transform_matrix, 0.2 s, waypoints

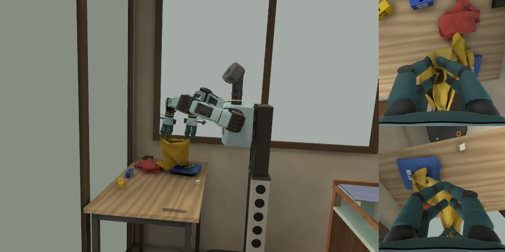R 328 -113 1071, 7 0 -100, 17 99 1, 0, tips 19 -2 131, 19 7 133, -19 21 132, -19 6 127. L 487 -118 1072, 15 -5 -99, -16 -99 3, 0, tips 19 -3 129, 19 -18 132, -19 -8 132, -19 7 128. Base. Camera 163 1735 1450, 9 -98 -16, -99 -10 4
right matrix: -0.984 0.165 0.067 0.328 0.166 0.986 0.001 -0.113 -0.066 0.012 -0.998 1.071; gripper: 0.000; thumb: 0.019 -0.002 0.131; index: 0.019 0.007 0.133; middle: -0.019 0.021 0.132; ring: -0.019 0.006 0.127
left matrix: 0.976 -0.162 0.146 0.487 -0.156 -0.986 -0.052 -0.118 0.152 0.028 -0.988 1.072; gripper: 0.000; thumb: 0.019 -0.003 0.129; index: 0.019 -0.018 0.132; middle: -0.019 -0.008 0.132; ring: -0.019 0.007 0.128
base: 0.000 0.000 0.000

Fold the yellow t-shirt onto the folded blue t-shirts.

right matrix: -0.985 0.152 0.082 0.331 0.152 0.988 -0.001 -0.112 -0.081 0.012 -0.997 1.095; thumb: 0.019 0.025 0.113; index: 0.019 -0.031 0.102; middle: -0.019 -0.021 0.107; ring: -0.019 0.033 0.104
left matrix: 0.971 -0.151 0.186 0.504 -0.142 -0.988 -0.063 -0.109 0.194 0.035 -0.980 1.096; thumb: 0.019 -0.024 0.114; index: 0.019 0.023 0.106; middle: -0.019 0.029 0.104; ring: -0.019 -0.021 0.108
base: 0.000 0.000 -0.001
